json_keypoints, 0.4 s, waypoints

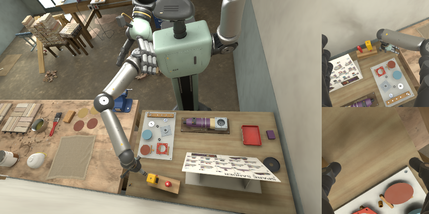R 611 -393 56, -2 -10 -99, -67 -74 9, 101, tips 0 -61 145, 23 103 129, 0 58 146, -23 103 129. L 388 -188 707, 69 -38 -61, -58 -80 -15, 126, tips 0 76 145, 23 -74 147, 0 -74 147, -23 -74 147. Base. Camera 792 -35 1087, -50 -15 -85, 6 98 -21
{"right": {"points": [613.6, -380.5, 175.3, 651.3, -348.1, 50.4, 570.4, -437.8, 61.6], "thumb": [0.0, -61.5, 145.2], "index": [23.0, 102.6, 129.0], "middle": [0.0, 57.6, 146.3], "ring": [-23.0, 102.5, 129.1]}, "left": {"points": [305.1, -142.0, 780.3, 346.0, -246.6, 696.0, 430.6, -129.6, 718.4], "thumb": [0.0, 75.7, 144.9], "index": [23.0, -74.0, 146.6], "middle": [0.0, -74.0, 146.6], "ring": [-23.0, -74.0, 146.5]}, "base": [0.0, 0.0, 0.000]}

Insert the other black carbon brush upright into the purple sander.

{"right": {"points": [623.1, -383.8, 174.6, 659.3, -370.7, 51.3, 593.0, -438.4, 61.5], "thumb": [0.0, -51.0, 144.5], "index": [23.0, 102.6, 128.9], "middle": [0.0, 39.3, 140.6], "ring": [-23.0, 102.6, 129.0]}, "left": {"points": [305.4, -141.9, 780.3, 346.2, -246.6, 696.0, 430.8, -129.6, 718.3]}, "base": [0.0, -0.1, 0.000]}
